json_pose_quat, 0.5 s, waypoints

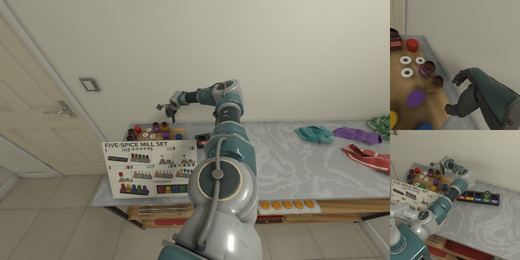R 466 -672 135, 0 3 -100, 78 -62 -2, 56, tips 15 11 124, 23 82 125, 7 82 125, -10 40 66, -21 39 59. Base. Head -70 45. Camera 80 -84 708, 24 -66 -71, -94 -34 0
{"arm": {"position": [0.466, -0.672, 0.135], "rotation": [0.013, -0.900, -0.435, -0.004], "gripper": 0.056, "thumb": [0.015, 0.011, 0.124], "index": [0.023, 0.082, 0.125], "middle": [0.007, 0.082, 0.125], "ring": [-0.010, 0.040, 0.066], "little": [-0.021, 0.039, 0.059]}, "base": [0.000, 0.000, 0.000], "head": [-1.222, 0.780]}

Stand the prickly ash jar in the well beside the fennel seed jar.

{"arm": {"position": [0.578, -0.629, 0.119], "rotation": [-0.004, -0.945, -0.327, 0.004], "middle": [0.007, 0.083, 0.125], "ring": [-0.010, 0.040, 0.065], "little": [-0.021, 0.039, 0.060]}, "head": [-1.221, 0.780]}
